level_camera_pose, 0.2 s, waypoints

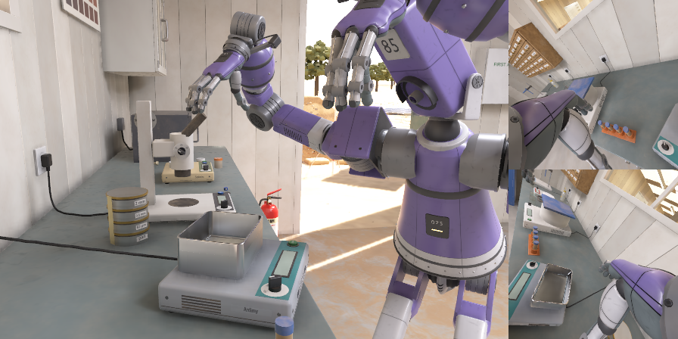R -68 50 873, 0 100 0, -60 0 -80, 96, tips 15 -32 111, 21 126 111, 4 125 113, -13 126 109. L 129 10 517, 0 100 0, 59 0 81, 96, tips 15 12 123, 21 -106 124, 4 -106 125, -13 -107 122. Camera 394, 0 20 98, 100 -1 0
R483512468500600500440500420096t500500500i500500500m500500500r500500500 L532502379500600500559500581096t500500500i500500500m500500500r500500500

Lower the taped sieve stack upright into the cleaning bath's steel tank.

R468520473496600499424496435096t500504503i500493506m500494504r500493506
